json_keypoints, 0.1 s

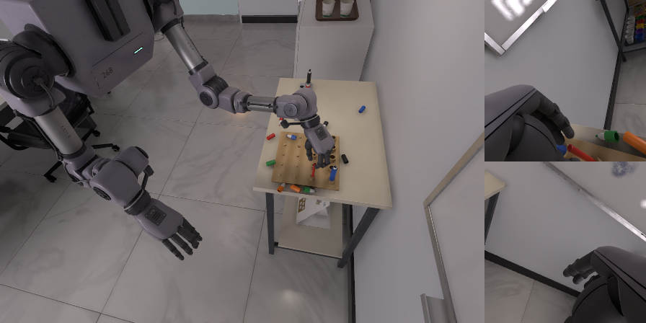R 380 -280 208, 0 0 -100, 100 0 0, 96, tips 15 -12 123, 26 105 124, 5 106 125, -16 106 122, -40 102 103. L 617 170 117, 0 0 -100, -86 50 0, 24, tips 15 -27 125, 22 -65 126, 5 -66 126, -11 -40 66, -27 -38 59. Base. Camera 726 -431 849, -36 52 -77, 88 46 -10
{"right": {"points": [379.7, -279.9, 328.0, 321.6, -280.2, 208.0, 437.6, -280.4, 207.9], "thumb": [15.0, -12.1, 123.1], "index": [25.9, 105.4, 124.4], "middle": [5.0, 106.3, 125.3], "ring": [-16.1, 106.2, 121.7], "little": [-39.7, 102.0, 103.2]}, "left": {"points": [617.6, 169.6, 236.7, 598.3, 180.9, 116.8, 636.3, 158.8, 116.6], "thumb": [14.7, -26.8, 124.8], "index": [22.1, -65.3, 125.5], "middle": [5.0, -66.2, 125.9], "ring": [-11.3, -40.3, 66.0], "little": [-27.1, -37.9, 58.9]}, "base": [0.0, 0.0, 0.000]}

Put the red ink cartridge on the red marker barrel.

{"right": {"points": [379.6, -279.8, 327.9, 321.5, -280.2, 207.9, 437.5, -280.3, 207.8]}, "left": {"points": [618.0, 170.3, 223.6, 601.0, 179.8, 103.6, 634.8, 159.8, 103.6], "thumb": [15.2, -29.7, 124.2], "index": [22.3, -63.6, 125.0], "middle": [5.0, -65.5, 125.9], "ring": [-11.4, -40.3, 66.1], "little": [-27.4, -37.9, 59.0]}, "base": [0.3, -0.1, 0.000]}
